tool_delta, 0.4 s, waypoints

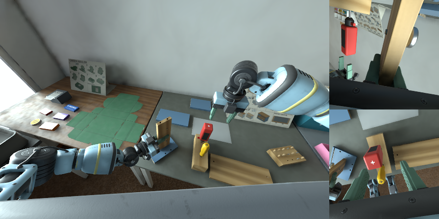R 247 372 322, 0 100 0, 96 0 -27, 62. L 6 529 335, 83 -1 56, -56 0 83, 16. Base. Head -3 45. Camera 1423, 0 70 71, 100 0 0

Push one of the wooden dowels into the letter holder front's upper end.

R516582458499500510465 L501500500500501500484 B500500500
